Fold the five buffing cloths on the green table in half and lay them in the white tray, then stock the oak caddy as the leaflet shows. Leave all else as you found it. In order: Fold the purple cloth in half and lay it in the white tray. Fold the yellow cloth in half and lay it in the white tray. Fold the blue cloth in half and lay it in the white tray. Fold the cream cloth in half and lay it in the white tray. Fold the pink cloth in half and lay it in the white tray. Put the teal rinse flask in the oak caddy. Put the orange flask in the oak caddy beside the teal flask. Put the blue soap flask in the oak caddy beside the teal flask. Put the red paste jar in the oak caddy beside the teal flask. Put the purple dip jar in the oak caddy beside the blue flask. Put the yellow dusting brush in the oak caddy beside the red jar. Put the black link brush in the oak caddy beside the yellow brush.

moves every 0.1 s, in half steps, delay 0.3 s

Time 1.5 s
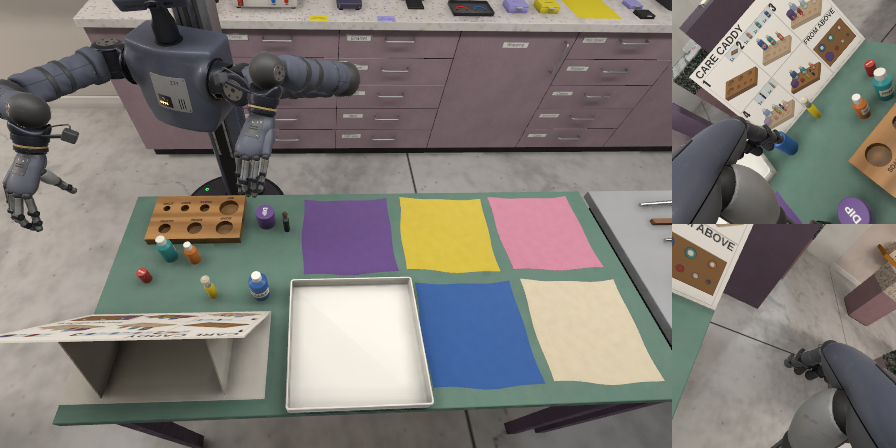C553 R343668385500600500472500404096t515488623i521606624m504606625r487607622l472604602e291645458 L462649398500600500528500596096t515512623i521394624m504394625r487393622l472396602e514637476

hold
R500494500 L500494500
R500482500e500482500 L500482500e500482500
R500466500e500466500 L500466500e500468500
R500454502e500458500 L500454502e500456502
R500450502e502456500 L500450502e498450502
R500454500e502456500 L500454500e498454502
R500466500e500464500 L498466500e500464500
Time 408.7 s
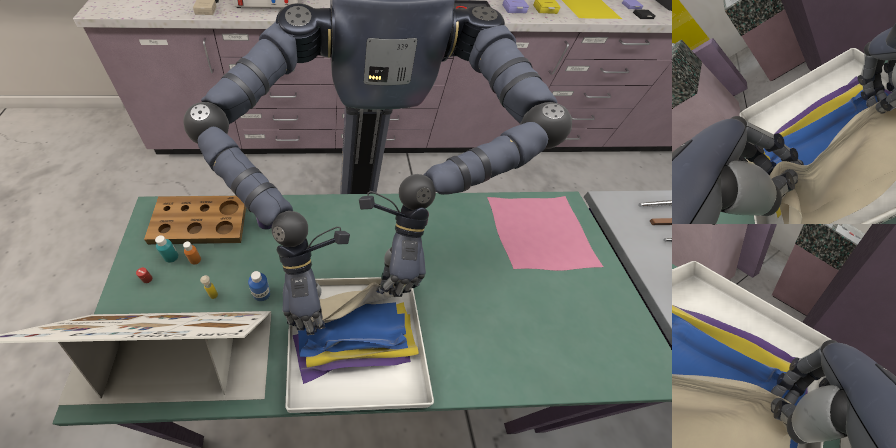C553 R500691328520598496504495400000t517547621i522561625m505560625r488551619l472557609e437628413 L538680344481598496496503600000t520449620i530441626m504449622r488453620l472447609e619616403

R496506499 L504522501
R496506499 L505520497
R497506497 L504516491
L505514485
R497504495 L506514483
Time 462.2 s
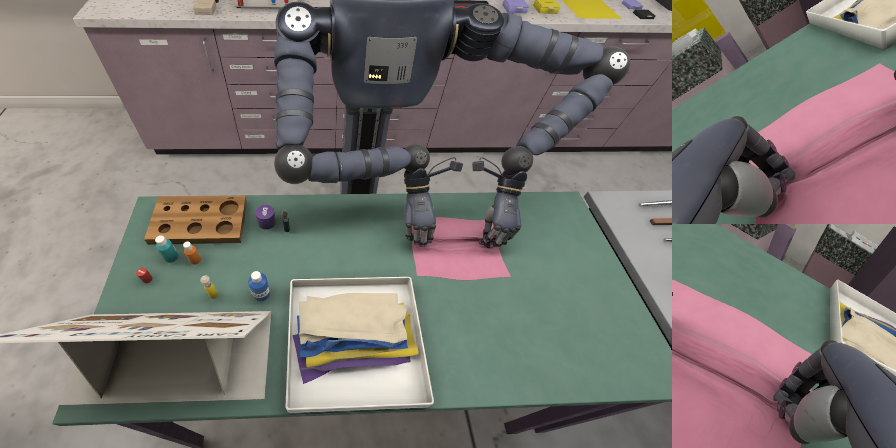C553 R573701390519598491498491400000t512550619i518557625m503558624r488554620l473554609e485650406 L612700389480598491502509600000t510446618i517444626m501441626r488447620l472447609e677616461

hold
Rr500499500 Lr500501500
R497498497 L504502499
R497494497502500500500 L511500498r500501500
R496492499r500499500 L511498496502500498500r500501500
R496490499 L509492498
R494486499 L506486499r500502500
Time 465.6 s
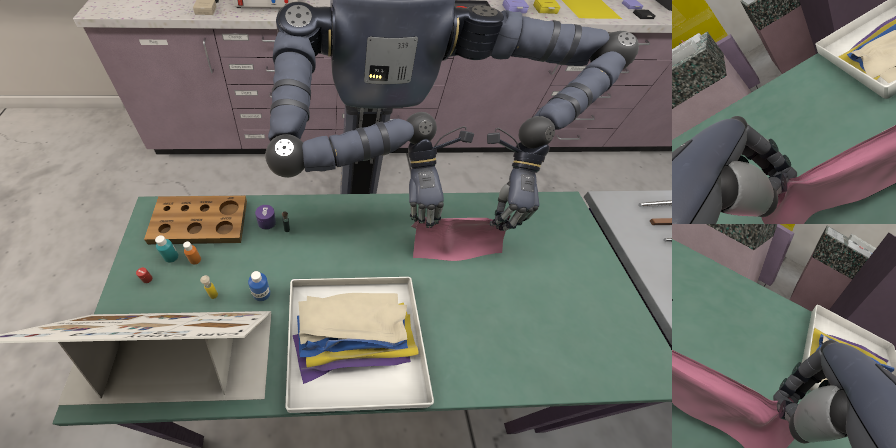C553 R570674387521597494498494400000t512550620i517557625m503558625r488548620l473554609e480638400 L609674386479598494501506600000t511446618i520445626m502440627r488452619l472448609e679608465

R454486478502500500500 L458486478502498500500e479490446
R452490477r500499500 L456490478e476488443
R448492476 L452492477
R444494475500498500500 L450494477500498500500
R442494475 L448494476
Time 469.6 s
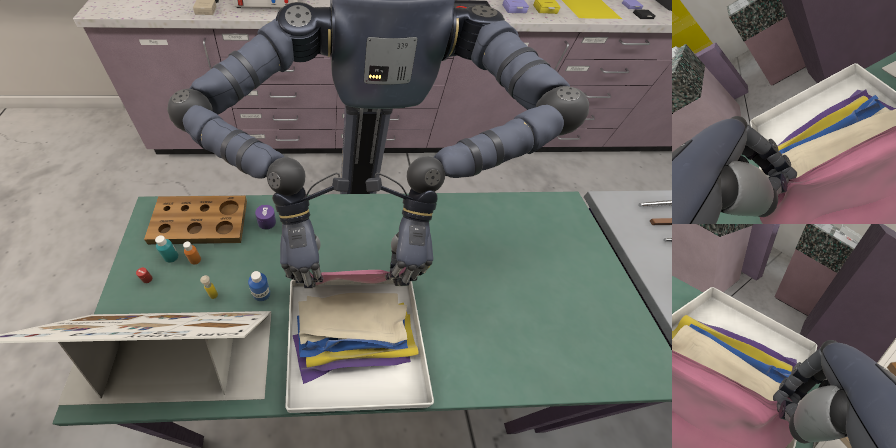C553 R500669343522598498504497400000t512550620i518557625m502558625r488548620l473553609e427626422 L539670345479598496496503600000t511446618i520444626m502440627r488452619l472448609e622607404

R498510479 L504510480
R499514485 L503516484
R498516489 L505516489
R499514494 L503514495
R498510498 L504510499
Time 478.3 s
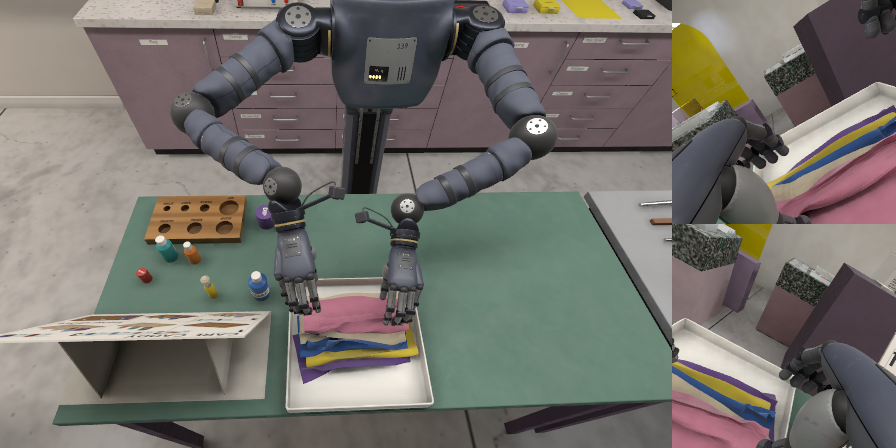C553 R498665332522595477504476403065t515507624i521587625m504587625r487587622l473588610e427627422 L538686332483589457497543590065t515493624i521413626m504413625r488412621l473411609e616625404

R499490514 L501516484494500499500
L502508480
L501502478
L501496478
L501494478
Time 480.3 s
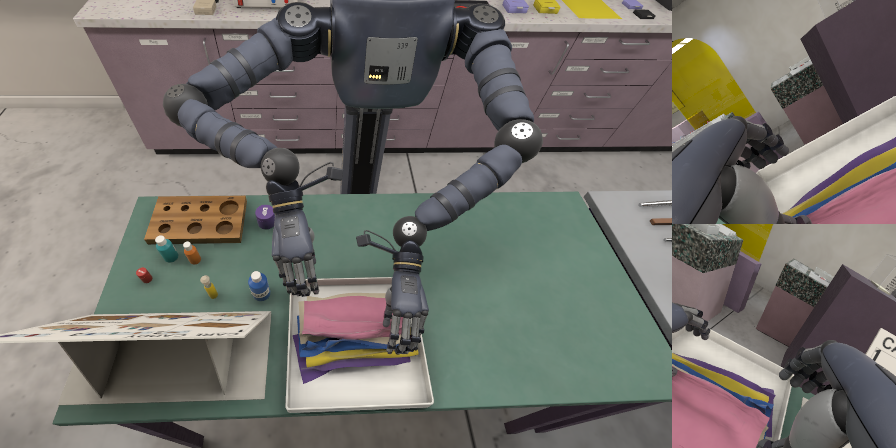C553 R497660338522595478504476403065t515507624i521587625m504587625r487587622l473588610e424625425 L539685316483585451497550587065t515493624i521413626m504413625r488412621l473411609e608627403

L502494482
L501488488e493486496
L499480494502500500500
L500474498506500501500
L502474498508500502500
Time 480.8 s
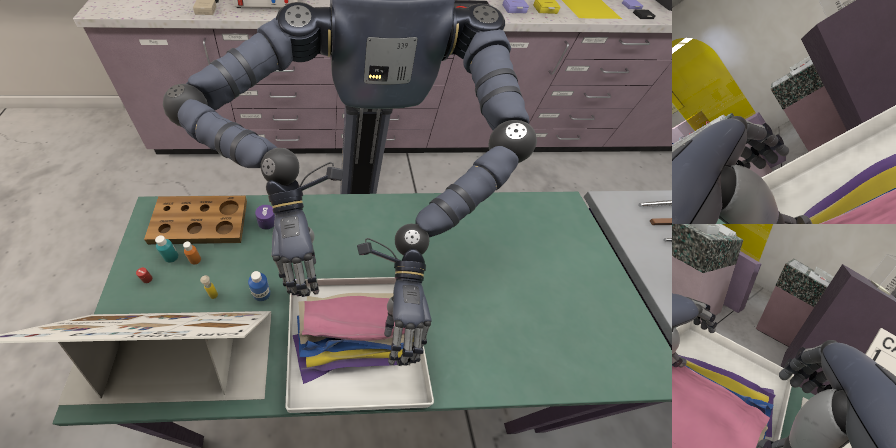C553 R497660338522595478504476403065t515507624i521587625m504587625r487587622l473588610e424625425 L539685310483585451497549587065t515493624i521413626m504413625r488412621l473411609e605627403

L500478498
L500486500502500498500
L500492500502500498500
hold
hold
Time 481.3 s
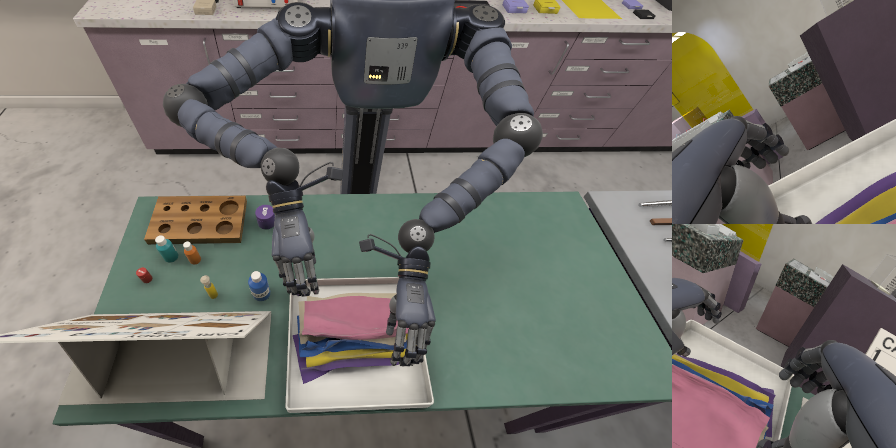C553 R497660338522595478504476403065t515507624i521587625m504587625r487587622l473588610e424625425 L539679309482587454497546589065t515493624i521413626m504413625r488412621l473411609e606622402

Rl499502499
Rt500498500i500503500m500501500r500499500
Rt500492501i501509501m501506501r501484496l500494501
Rt500486500i502515500m502513501r502460478l504469496
Rt500484499i502515499m502516500r502458459l506453474
Rt501489498i502509498m502513499r501471455l505462453
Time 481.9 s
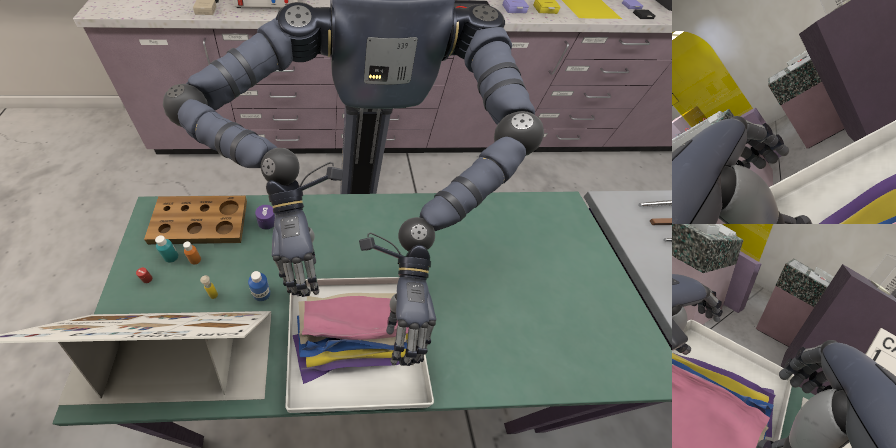C553 R497660338522595478504476403067t515506625i521588626m504588625r487587622l473586610e424625425 L539678309483588455497545589065t515493624i521413626m504413625r488412621l473411609e606621402

Rr500492470l501485456
Rr501498488l500501476
Rl500501494
Rr501500498l501500498 L500498502
R498498502r500500498l500500498 L501496504
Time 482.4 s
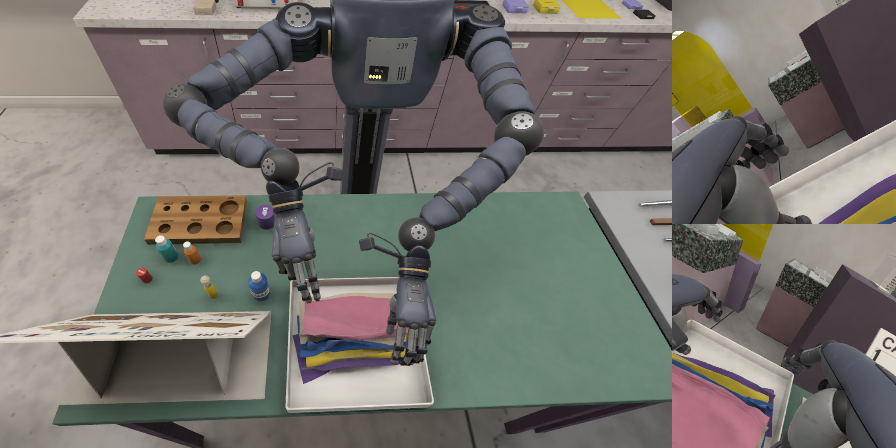C553 R497660338522595478504476403096t515488623i524604625m506606625r489540571l479538564e424625425 L539678309483588455497545589065t515493624i521413626m504413625r488412621l473411609e606621402

R490498506500502500500t499501500i500501500m500499500r500500498 L505492507
R481496510502504502500r500500498 L507486514500504500500
R472494514503504503500t500502500i500499500m500498500r500500498 L508480520500506498500
R463492521503506503500 L512472527503508497500
R454492525505508503500t500502501i500498501m500497500 L515468534503508497500e540462503
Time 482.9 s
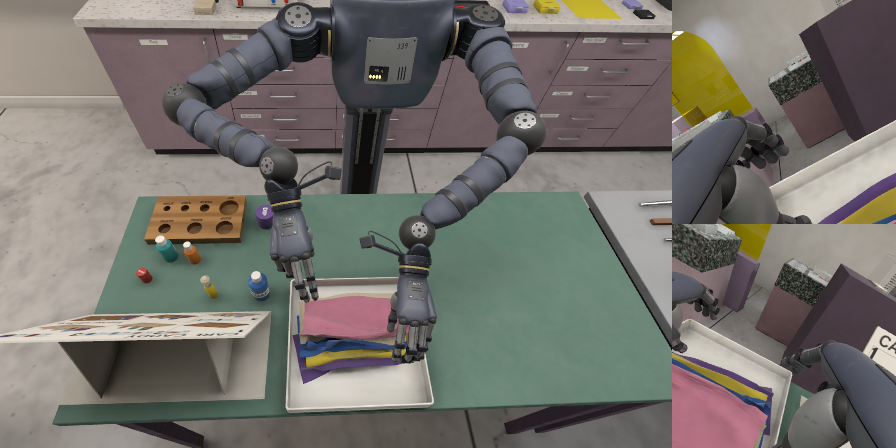C553 R496660339522595478503476403096t515489623i524605625m506606625r490540568l478539560e423624426 L539677311483588455497545589065t515493624i521413626m504413625r488412621l473411609e607620402

R445492527505508503500 L516466540501510496500
R441492528505508505500t500503501i500497501m500497500 L515466544501512496500
R438496530507510506500 L517470545501514496500
R439496528507510504500t500503500i500497500m500497500 L517474545500516498500
R439498526505510503500t500507501i500498500m500496500r500501499 L516480547500516498500
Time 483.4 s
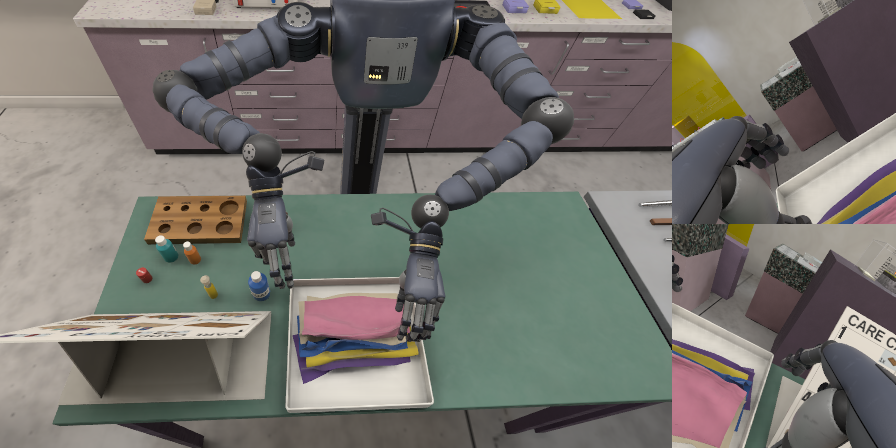C553 R483658345517596480497480402096t515491624i524603625m506602625r490540567l478539560e417621433 L543669320482589457506544589065t515493624i521413626m504413625r488412621l473411609e617613403

R437500525505510505500t500502500m500497500 L514480546500516498500
R435500527507510506500t500506501i500498500m500497500r500500499 L513482544499516496500
R435500527507510504500t500511501i500494501m500494500r500500497l501501498 L515484544499518496500e539476519
R437500525505512503500t500501500i500501500m500499500r500499500l501500500 L515484544498518498500e540476521
R437500525505512505500t500505500i500498500m500496500r500500499l500500499 L515486544498518498500e542482523
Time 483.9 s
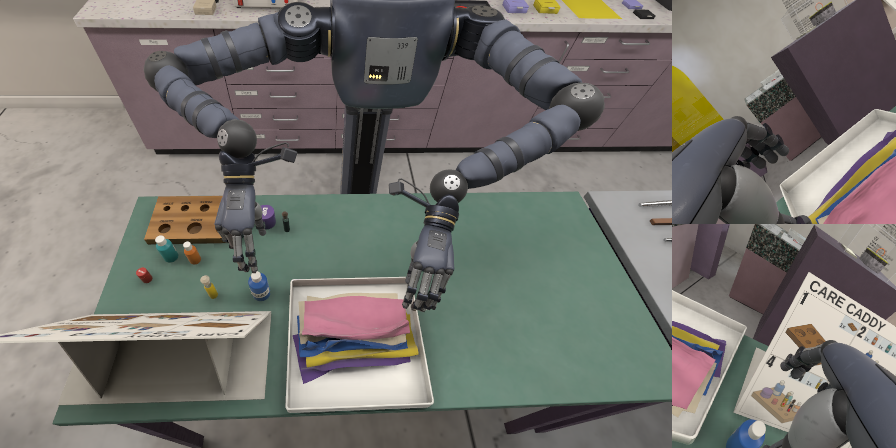C553 R466657353511598484489485402086t515497625i524599626m506598625r490541566l478539560e410617445 L547662332478589460520544587065t515493624i521413626m504413625r488412621l473411609e631607407

R435500525505510505500t500494499i500500499m500501500r500500502l500500501 L514488546498520498500e542482525
R435498525505510503500t500501500i499500500m500497500r500500501 L514488546496520499500e538484525
R436498523505512503500t500510500i500496501m500494500r500501498l500501499 L514488546496520499500e537488527
R436500523505510503500t500498500i500501500m500499500r500500501l500500501 L514490548498520498500e539494529
R438500523505510503500t500504500i500496500m500497500r500500499l500500499 L516492550498520498500e540494531
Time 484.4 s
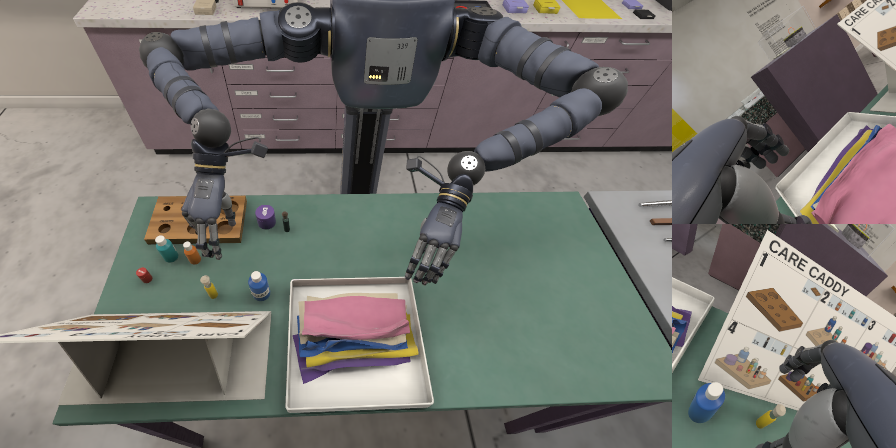C553 R448657360506599488479490403078t515502625i524595626m506594625r490540565l479539559e406612457 L551658345474589462537546581065t515493624i521413626m504413625r488412621l473411609e642602413

R438498521505512503500t500494499i500502499m500502500r500500502l500499501 L516490550496520499500e540492533
R440500522505512503500i500498499 L515494552496520499500e536494532
R440500520505510503500t500498500i500501500m500499500r500500501 L515496554496520499500
R441504518505510503500t500509501i500496501m500494500r500500498l501501499 L516494557496520499500
R441508516504510501500t500501500i500499500m500499500r499500500l501500500 L515496561496520501500
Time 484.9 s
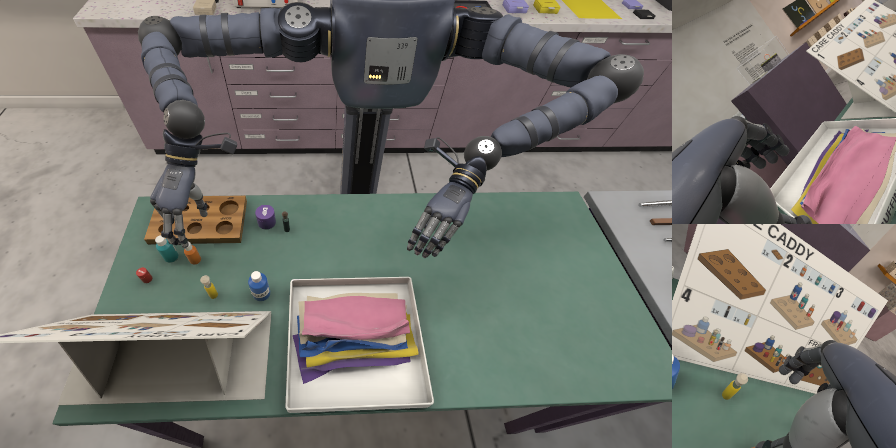C553 R430657366503600493469494405073t515504625i523594626m506591625r490540566l478539559e404608466 L555656359468588464552548571065t515493624i521413626m504413625r488412621l473411609e653600421

R443512516504510501500t500508500i500495500m500497500r500500499l501500499 L513496562496520501500
R445514517504510501500t500496499i500501499m500502500r500500501l500500501 L510498566496520501500
R448516515504510501500t500499500i500501500m500499500 L509498563494518501500
R454516513504508501500t500496499i500499499m500502500 L508498559496516501500
R463514510504506501500i500498500 L505498550496514501500
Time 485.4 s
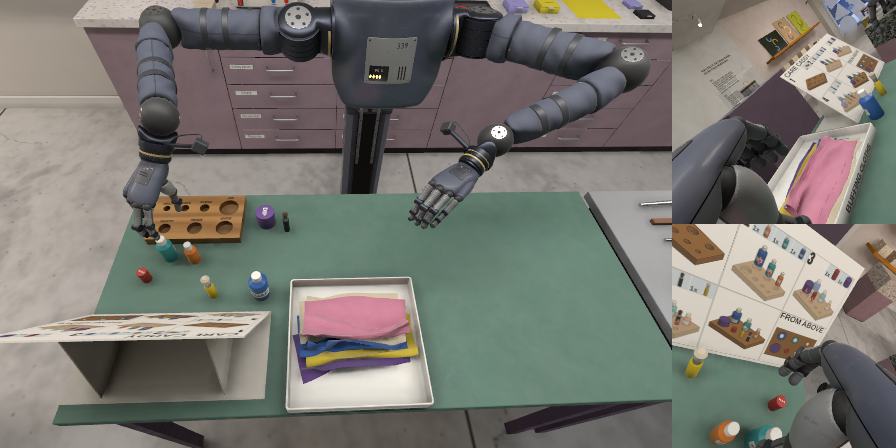C553 R414659371501600497460498408066t515508625i523590626m506588625r490540565l479539559e403605473 L558654376462586466564551558065t515493624i521413626m504413625r488412621l473411609e663601432

R472512508502506500500 L504500540496512501500
R481508504 L503500525498508502500
R489504502 L503500515
R496502501 L503500507500502500500
hold
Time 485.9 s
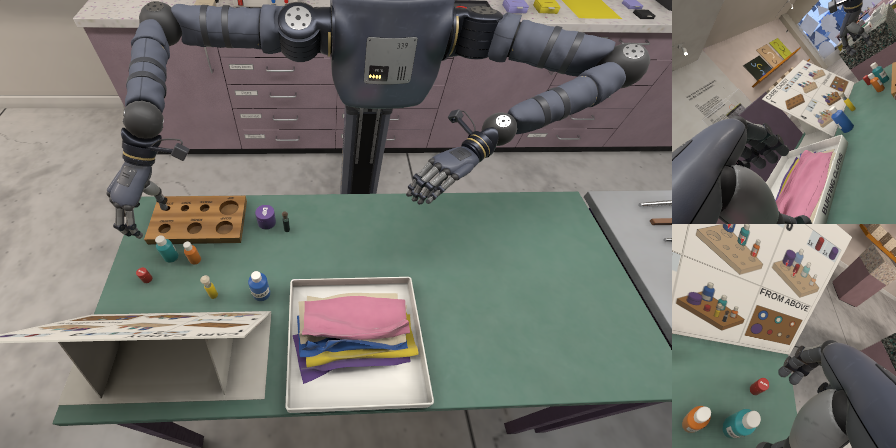C553 R403663374501600500454500411070t515504624i523590626m506589625r490540566l479539560e403603475 L560654389457584468570554546065t515493624i521413626m504413625r488412621l473411609e670604442

hold
R500504500i500499500m500499500
R500508500t500502500i500498500m500498500
R500518502t500506500i500499500l500500499
R500528502t500503500i500498500m500498500l501500500
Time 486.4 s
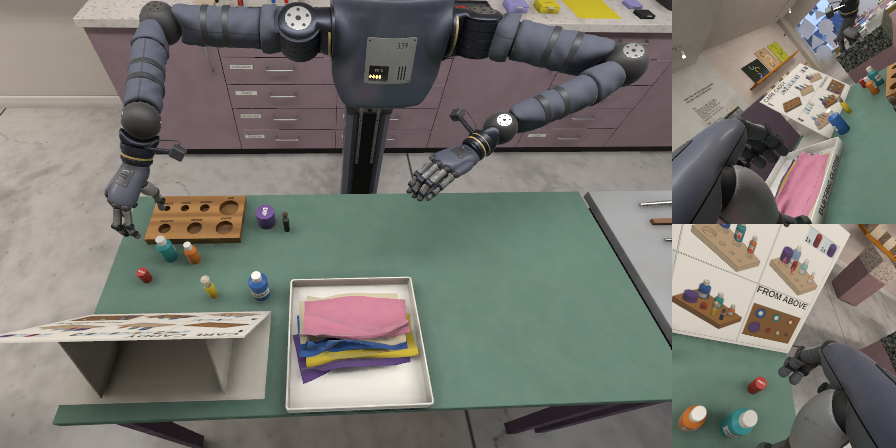C553 R402664374500600500454500411070t515504624i523590626m506589625r490540566l479539560e403603476 L560654391456584468571554545065t515493624i521413626m504413625r488412621l473411609e670604443

R500534502t500508500i500497500m500496500r500500499l500500499
R500538500t500500501m500498500r500499500l501500500
R500540500t500499500r500500501
R500540500t500498500i500499500m500499500r500500501l500500501
R500540500
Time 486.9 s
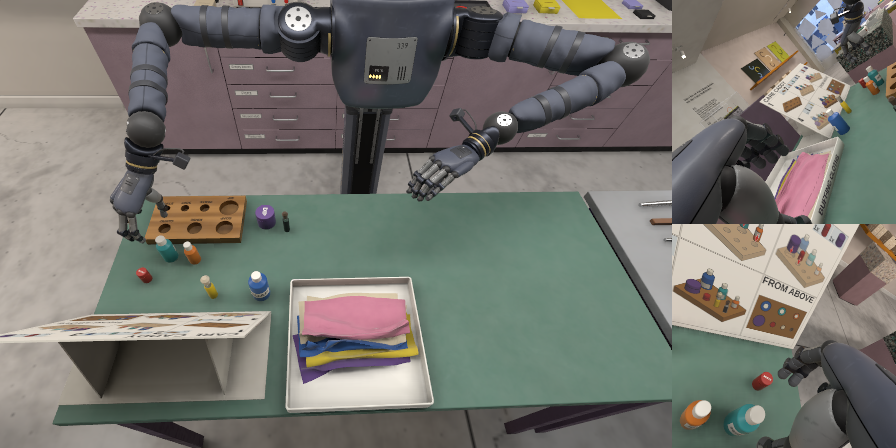C553 R402671375500600500454500411060t515511624i523586626m506586625r490540566l479539559e403604475 L560654391456584468571554545065t515493624i521413626m504413625r488412621l473411609e670604443

R500542502i501500500m500499500
R500540502t500505500i500498500m500498500r500500499l500500499
R502540500t500501500i500498500m500499500l501500500
R502536500t500505500i500497500m500497500l500500499
R500530500t500499500i500499500m501500500l501500500
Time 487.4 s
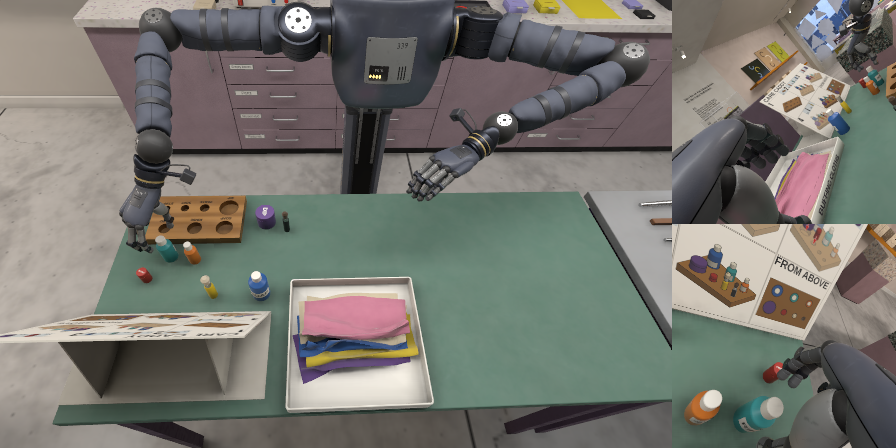C553 R402682375500600500454500411061t515509624i524585626m506584625r490540566l478539560e403606472 L560654391456584468571554545065t515493624i521413626m504413625r488412621l473411609e670604443

R500522500m500501500
R500512500i500501500m500501500
R500504500
hold
hold
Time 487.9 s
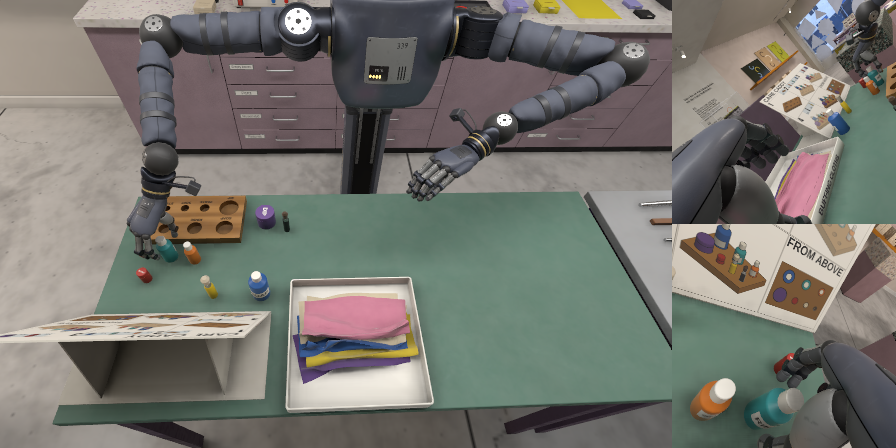C553 R402690375500600500454500411057t515511624i524583626m507583625r490540566l479539559e403608469 L560654391456584468571554545065t515493624i521413626m504413625r488412621l473411609e670604443

Rt500505500i500495500m500495500
hold
Rm500495500
Rt500504500i500495500m500495500
Rt500504500i500495500m500495500
Rt500504500i500495500m500495500
Rt500504500i500494500m500495500
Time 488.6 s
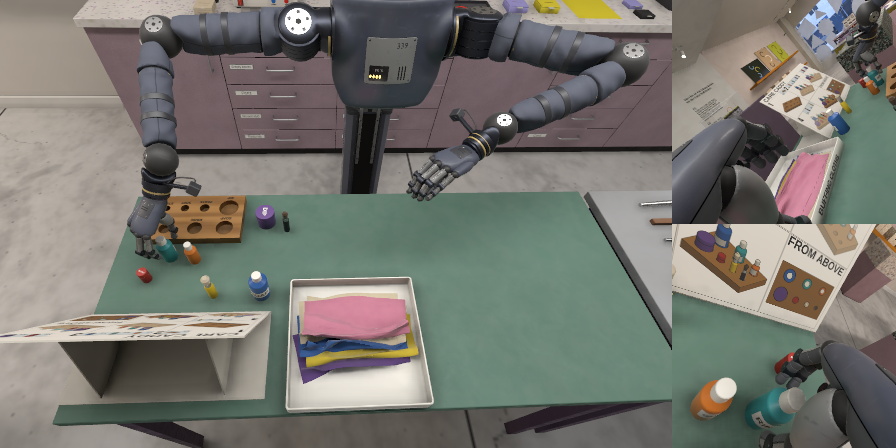C553 R402691375500600500454500411049t515515625i524579626m506579625r490540566l479539559e403608469 L560654391456584468571554545065t515493624i521413626m504413625r488412621l473411609e670604443

Rt500504500i500494500m500495500
Rt500504500i500494500m500495500
Rt500505500i500494500m500495500
Rt500501500i500498500m500499500
Rt500507499i500496499m500497499
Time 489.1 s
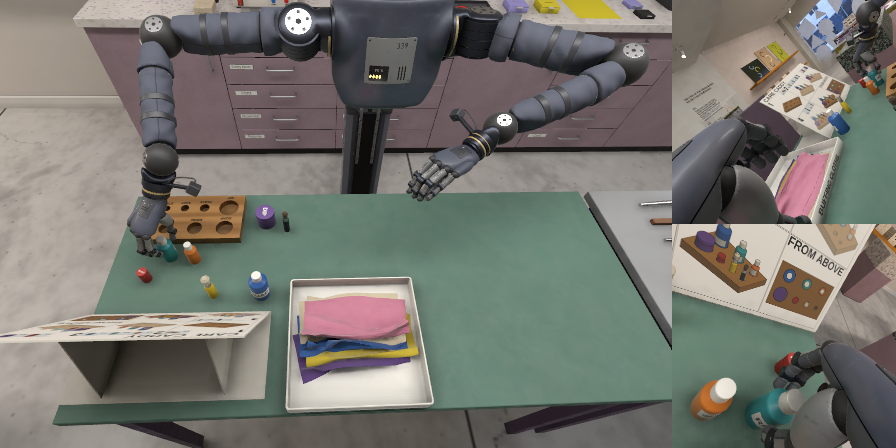C553 R402691375500600500454500411035t515521625i524571626m506571625r490540566l479539559e403608469 L560654391456584468571554545065t515493624i521413626m504413625r488412621l473411609e670604443

R500502502502502500500t501514497i499494498m500495498r500500497l500500498
Rt501519495i499491497m500492497
R500500500500500500500r500500497l500500497
Rt502518496i499489498m499490497r500500497
Rr500500497l501501498
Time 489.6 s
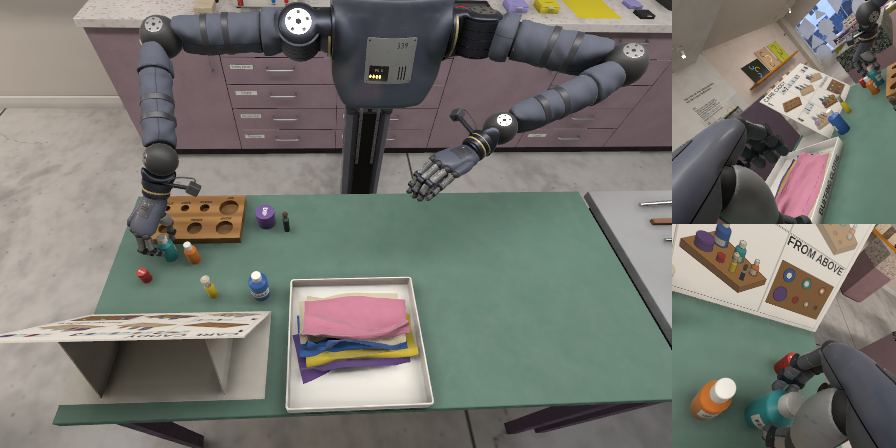C553 R402691375500600500453500411031t515523625i524568626m506568625r490540565l479539559e403608469 L560654391456584468571554545065t515493624i521413626m504413625r488412621l473411609e670604443

Rr500500497l501501498
hold
R500498500i498490497m500492497r500501497l500500498
R500496500
R502490500l500500498
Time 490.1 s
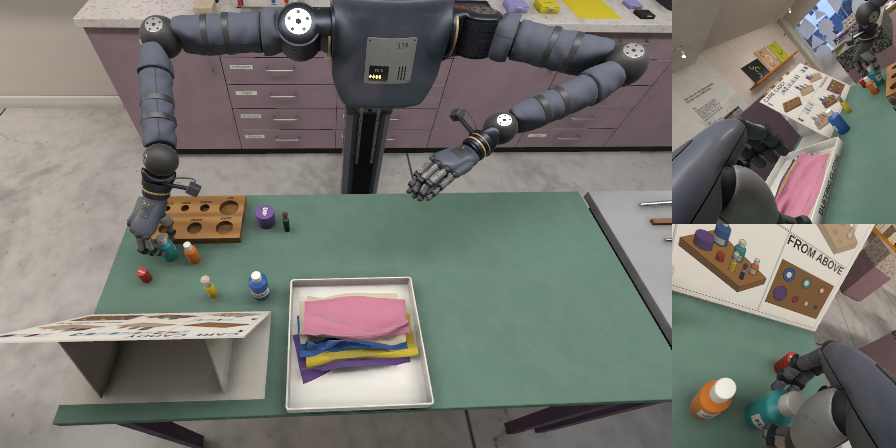C553 R402691375500600500453500411029t515523625i525567626m506568625r490540560l479540555e403608469 L560654391456584468571554545065t515493624i521413626m504413625r488412621l473411609e670604443

R502484500
R500478500t502519495r499501499l500501498
R500474500
R503472505500498500500
R508470512500496500500r500501499l500501500
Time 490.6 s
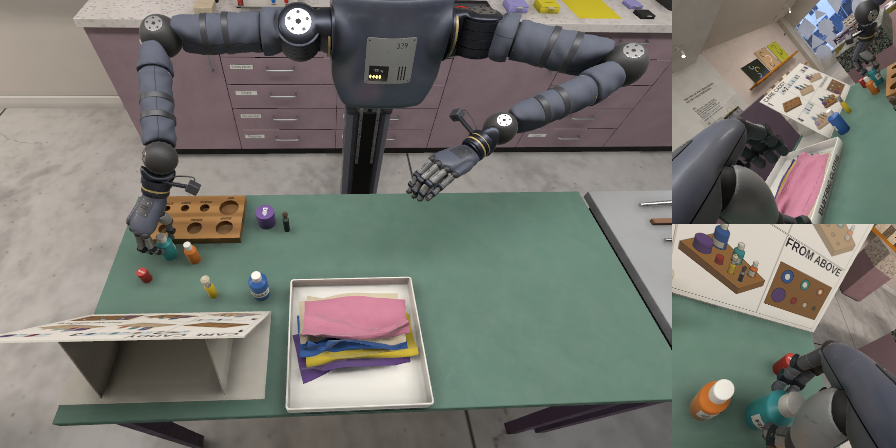C553 R402689375500600500453500412029t515523625i524567626m506567625r490541558l479540552e403608470 L560654391456584468571554545065t515493624i521413626m504413625r488412621l473411609e670604443

R512472519500494500500
R515482524500494500500e496492526 L500500502
R518492529500492500500
R522496531500490500500
R523500536502490500500
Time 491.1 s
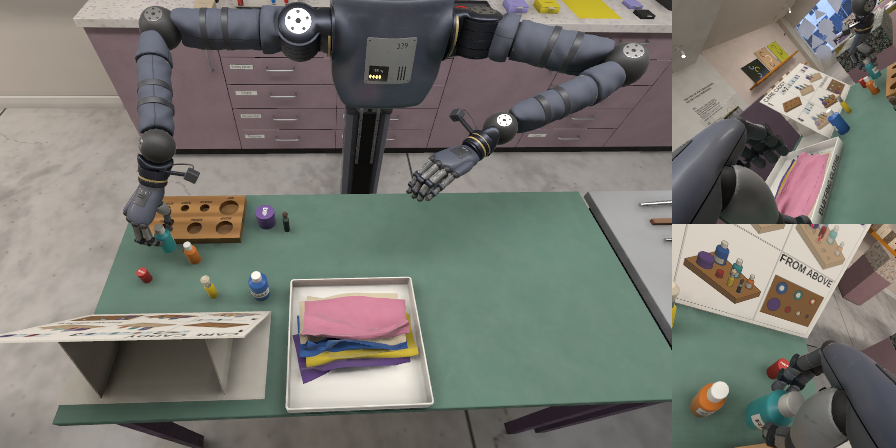C553 R404681377500600500456500410029t515523624i524567626m506568625r490542556l478542551e403604474 L560654391456584468571554545065t515493624i521413626m504413625r488412621l473411609e670604443

R525498536500490500500
R525498534500490500500
R522500531500492498500
R517502526500494498500
R514504521500496500500
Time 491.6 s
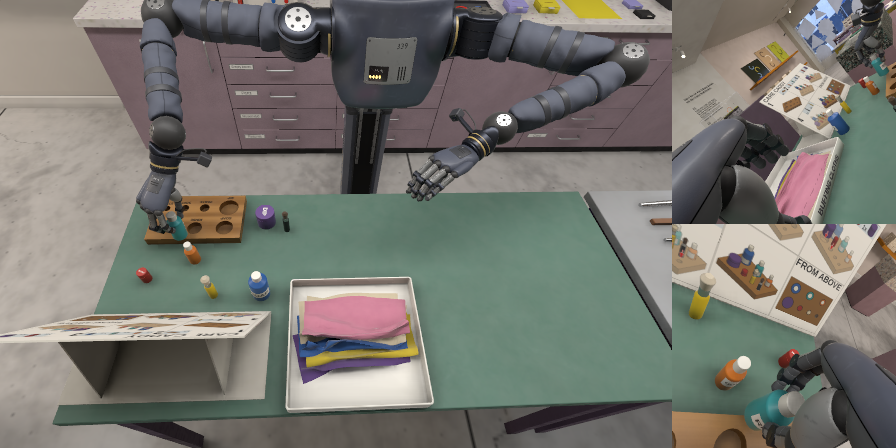C553 R409680386500600500464500407029t515523624i524567626m506568625r490542556l478542551e403601482 L560654391456584468571554545065t515493624i521413626m504413625r488412621l473411609e670604443

R511508517500496500500
R508512512
R505512507
R503508505
hold
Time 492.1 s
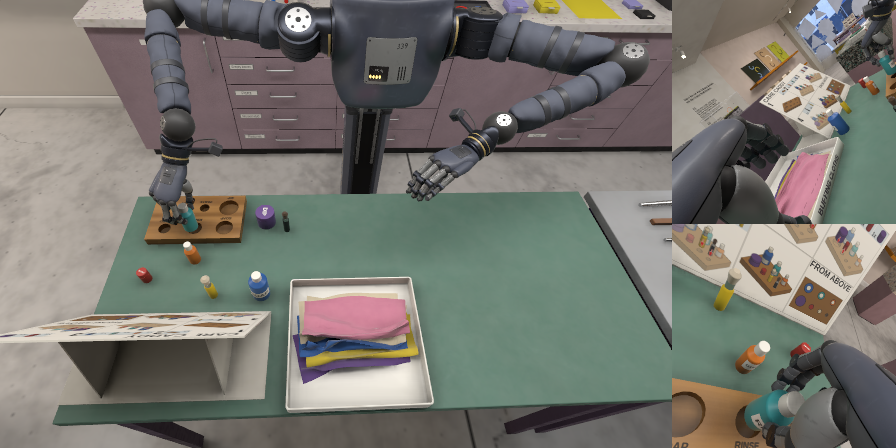C553 R414681392500600500469500405029t515523624i524567626m506568625r490542556l478542551e404598487 L560654391456584468571554545065t515493624i521413626m504413625r488412621l473411609e670604443

hold
hold
R500500500502500498500
R500502498
R501502496505500497500
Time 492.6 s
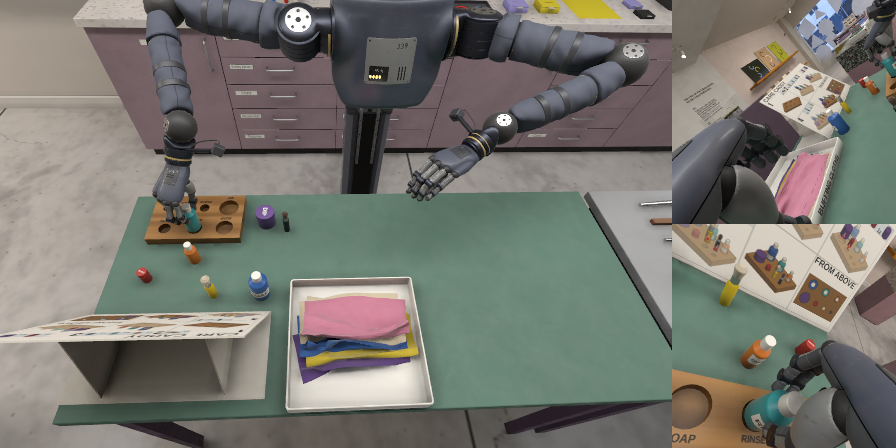C553 R415683394500600500469500405029t515523624i524567626m506568625r490542556l478542551e404598487 L560654391456584468571554545065t515493624i521413626m504413625r488412621l473411609e670604443

R498502498
R498506498502500498500
R500508500
R502510500
R502510500
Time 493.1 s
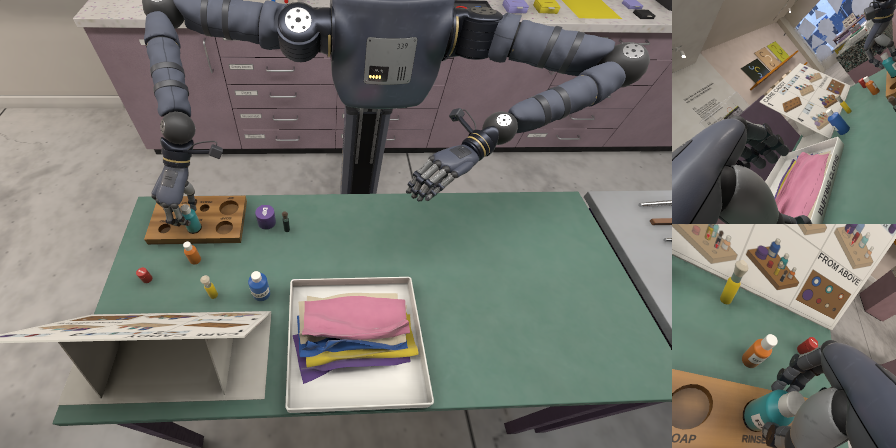C553 R414684393502600503469504405029t515523624i524567626m506568625r490542556l478542551e404598485 L560654391456584468571554545065t515493624i521413626m504413625r488412621l473411609e670604443

R500512500
R500514500
R500514500
R500510500
hold
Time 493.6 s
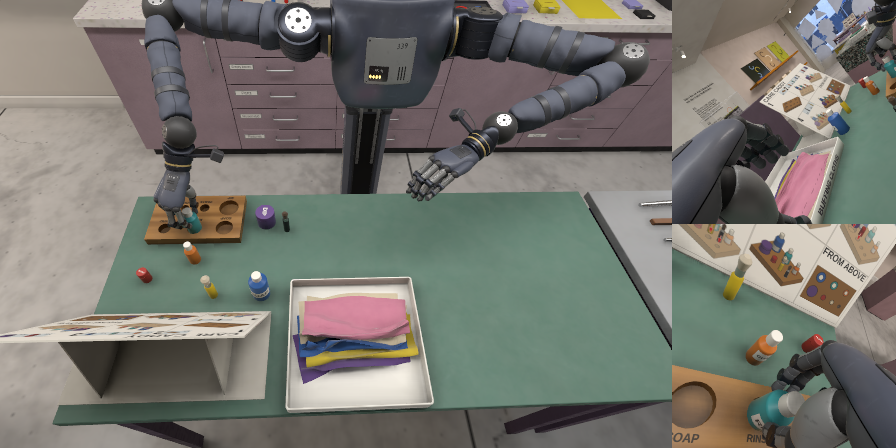C553 R415687393502600503469504405029t515523624i524567626m506568625r490542556l478542551e404599484 L560654391456584468571554545065t515493624i521413626m504413625r488412621l473411609e670604443

R500502502
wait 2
Rt501509498i499495499m500496499
Rt499500500i500499500m500499500
Rt500499500i500501500m500501500
Rt500498500i500503500m500503500
Rt500497500i500504500m500504500
Rt500493500i500510500m500509500r500499502l500499501
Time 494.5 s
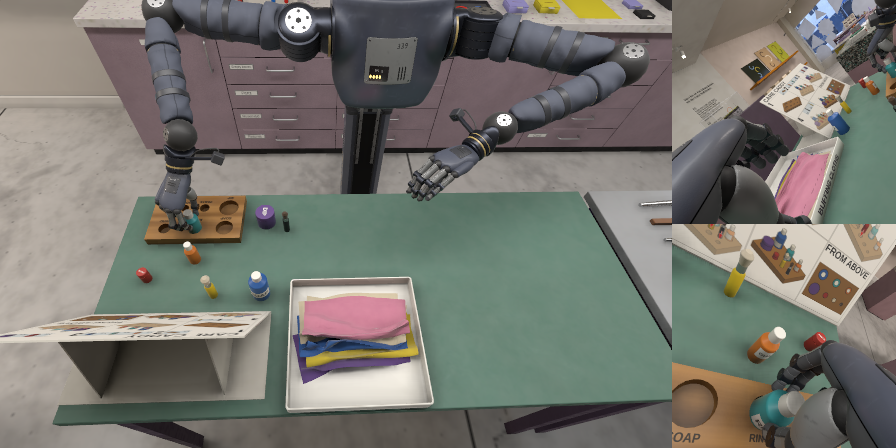C553 R415689393502600503469504405031t515522625i524568626m506568626r490542556l478542551e404600483 L560654391456584468571554545065t515493624i521413626m504413625r488412621l473411609e670604443

Rt500493500i500510500m500509500r500497503l500500503
Rt500496500r500499506l500499504
Ri500502500r500499504l501497504
Rr500500503l501498505
Rr500500502
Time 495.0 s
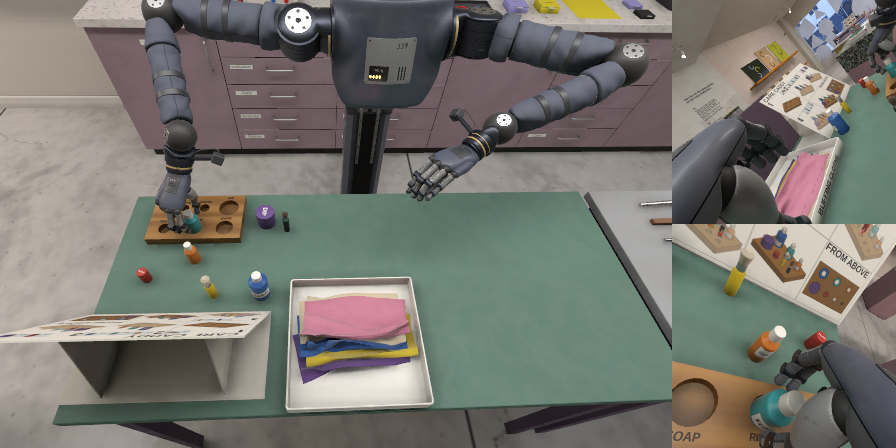C553 R414689393502600503469504405049t515515625i524579626m506578626r490540559l478541553e404600483 L560654391456584468571554545065t515493624i521413626m504413625r488412621l473411609e670604443

Rr500500502
Rr500500502l500500502
Rr500500502
Rr500500502
R500496500
R500488500
R500476500
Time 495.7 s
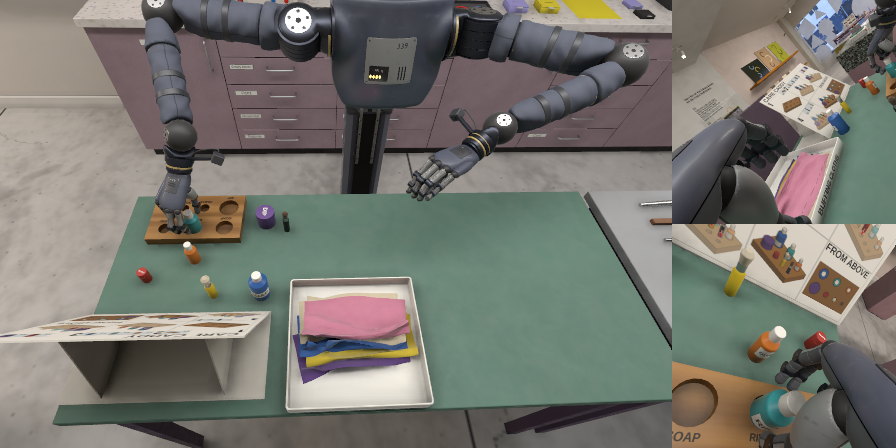C553 R415689393502600503469504405050t515514625i524579626m506580626r490540565l478539560e404600483 L560654391456584468571554545065t515493624i521413626m504413625r488412621l473411609e670604443

R502462500
R500456498
R502458492
R506466475498498502500
R508474453495500503500
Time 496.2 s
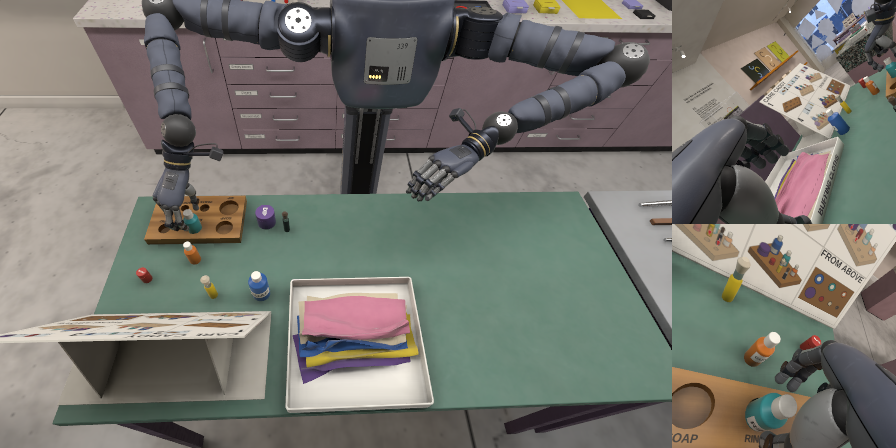C553 R415684393502600503469504405050t515514625i524579626m506580626r490540566l478539560e404598485 L560654391456584468571554545065t515493624i521413626m504413625r488412621l473411609e670604443

R511484439495500503500
R511498441
R509510449
R508516455
R508518465
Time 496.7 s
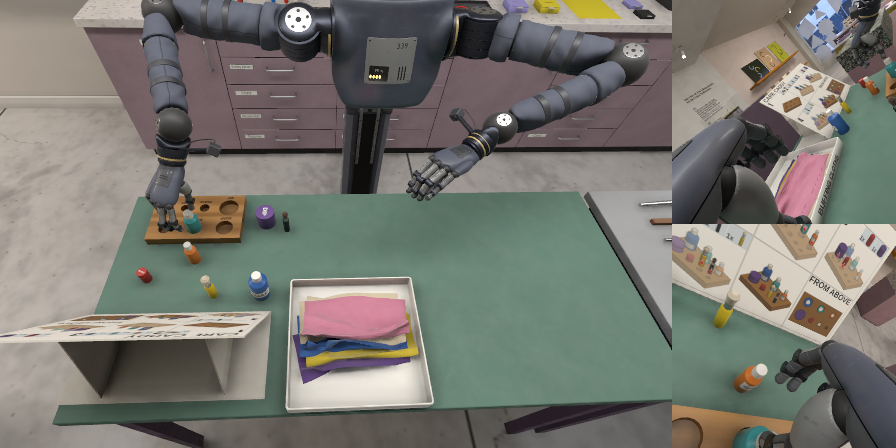C553 R416676384501600501470501405050t515514625i524579626m506580626r490540566l478539560e403601481 L560654391456584468571554545065t515493624i521413626m504413625r488412621l473411609e670604443

R505514479
R503508488
hold
hold
hold
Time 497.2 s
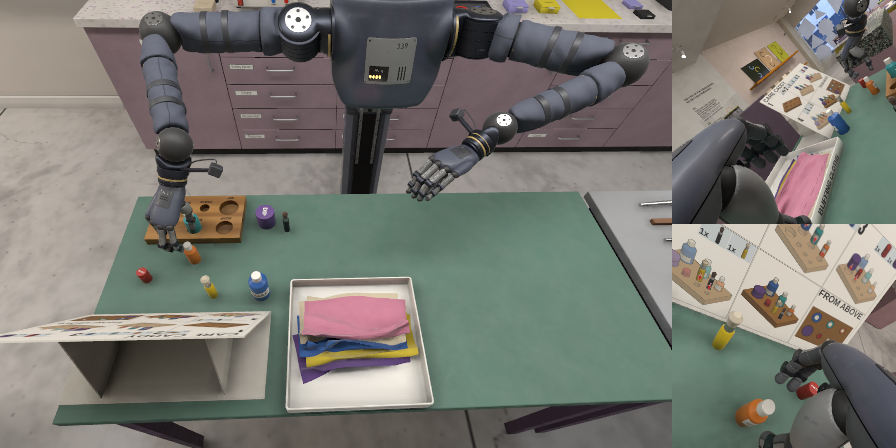C553 R418679373501600501470501405050t515514625i524579626m506580626r490540566l478539560e403607470 L560654391456584468571554545065t515493624i521413626m504413625r488412621l473411609e670604443

R500506500
R500512500
R500520500
R500526500
R500530502
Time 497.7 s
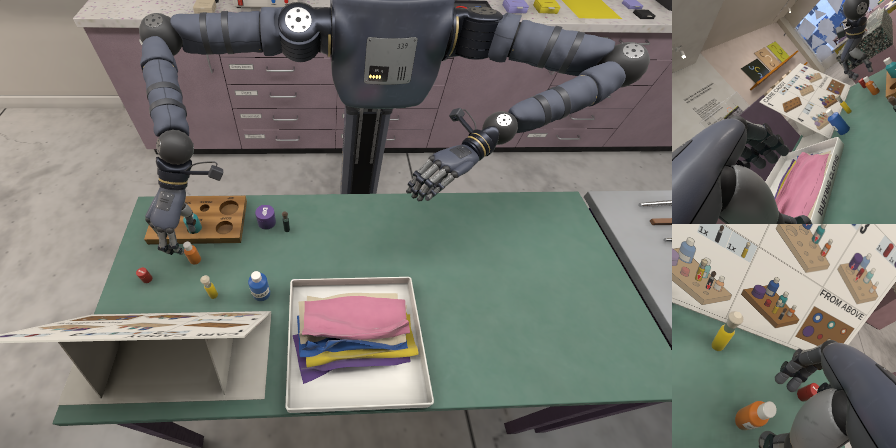C553 R418681372500600501470501405050t515514625i524579626m506580626r490540566l478539560e403607470 L560654391456584468571554545065t515493624i521413626m504413625r488412621l473411609e670604443

R500530502
R500532500
R500530500
R500522500
R500512500
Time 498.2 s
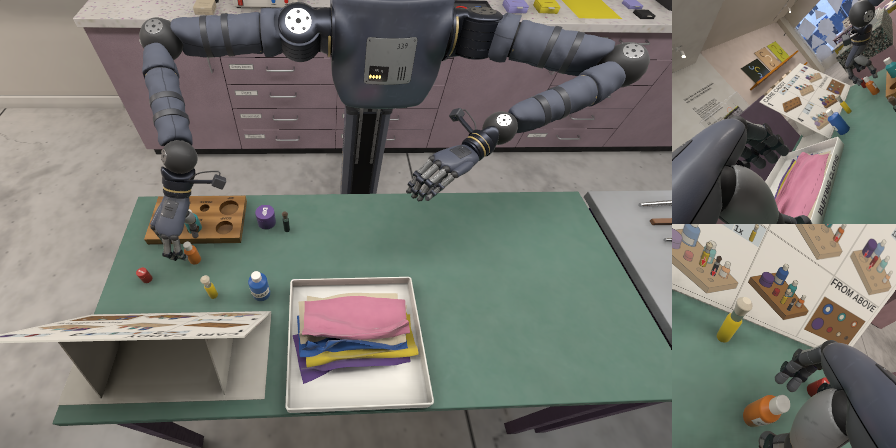C553 R418688373500600501470501405050t515514625i524579626m506580626r490540566l478539560e404609468 L560654391456584468571554545065t515493624i521413626m504413625r488412621l473411609e670604443

R500506500
hold
hold
hold
Rt500505500i499493500m500495500
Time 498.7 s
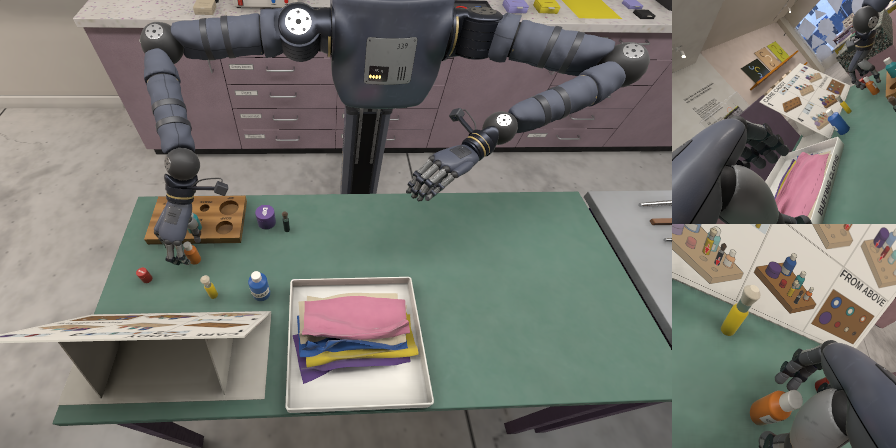C553 R418693373500600501470501405050t515514625i524579626m506580626r490540566l478539560e404611466 L560654391456584468571554545065t515493624i521413626m504413625r488412621l473411609e670604443

hold
Rt500505500i500493500m500495500
Rt500504500i500493500m500495500
Rt500504500i500493500m500495500
Rt500504500i500492500m500495500
Rt500505500i500492500m500495500
Rt500505500i500492499m501495500
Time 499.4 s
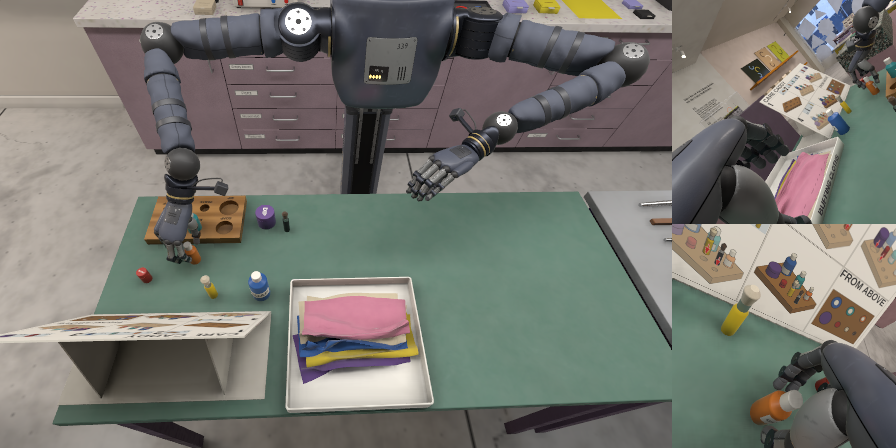C553 R418693373500600500470501405037t515520625i524571626m506573626r490540566l478539560e404611466 L560654391456584468571554545065t515493624i521413626m504413625r488412621l473411609e670604443

Rt500501500i500497499m501494500
Rm500494500
Rm500494499
Rt501508499i499496499m500499499
Rt501515497i499493498m500497498r500500498l501500498
